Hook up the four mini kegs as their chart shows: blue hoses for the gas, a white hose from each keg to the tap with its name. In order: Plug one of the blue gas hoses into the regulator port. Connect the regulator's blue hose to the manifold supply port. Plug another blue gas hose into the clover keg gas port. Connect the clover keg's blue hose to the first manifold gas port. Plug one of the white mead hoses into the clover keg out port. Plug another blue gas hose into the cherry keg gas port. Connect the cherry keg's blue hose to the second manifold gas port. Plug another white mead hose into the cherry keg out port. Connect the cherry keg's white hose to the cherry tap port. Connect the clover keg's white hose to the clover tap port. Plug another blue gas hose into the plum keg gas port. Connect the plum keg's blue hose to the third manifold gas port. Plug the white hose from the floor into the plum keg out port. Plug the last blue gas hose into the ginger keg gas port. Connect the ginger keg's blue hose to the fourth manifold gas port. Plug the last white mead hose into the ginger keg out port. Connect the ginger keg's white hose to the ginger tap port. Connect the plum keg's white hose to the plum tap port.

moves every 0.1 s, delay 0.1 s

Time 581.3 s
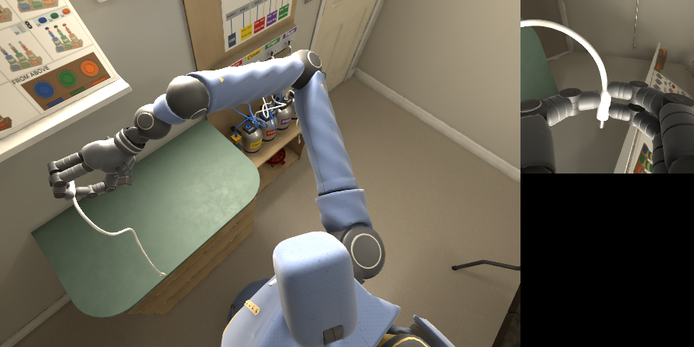C561 R391642315423542452464409477007t500481659i515509661m485511661e536638423

R499499498i500485491
hold
hold
Rt500517490i500487492m500485492
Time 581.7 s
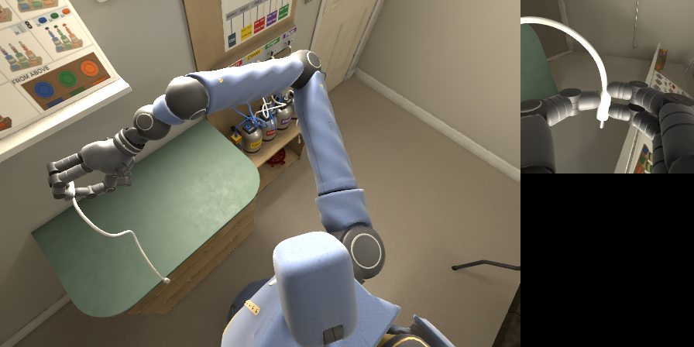C561 R391642315423542452464409477006t500481659i515509660m485511661e536639423

Rt500516491i500487493
Rt500515492i500489494m500487493
hold
hold
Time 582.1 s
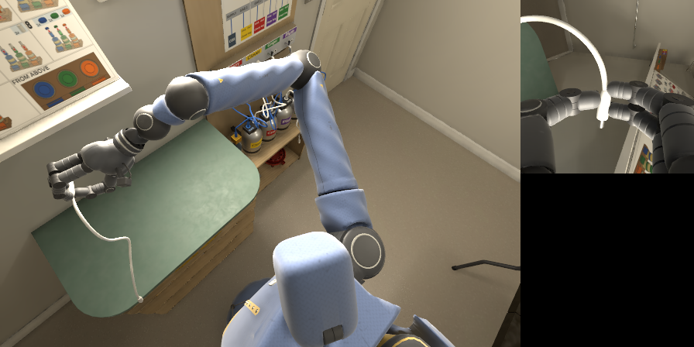C561 R391642315423542452464409477007t500481659i515509661m485511661e536639423

hold
hold
Rt500517490i500487492m500485492
Rt500518489i500486491m500484491
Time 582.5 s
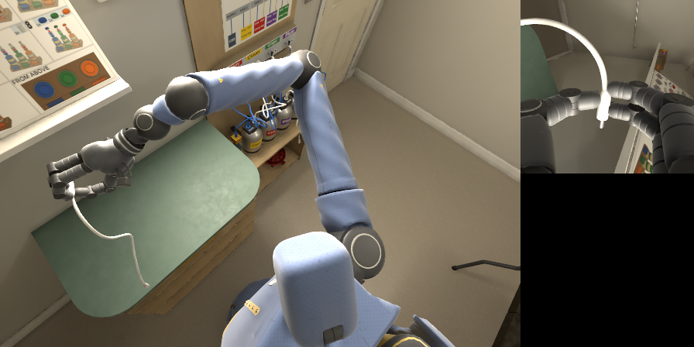C561 R391642315423542452464409477007t500481659i515509661m485511661e536639423

Rt500520488i500484490m500483490
hold
hold
Rt500519489i500485491
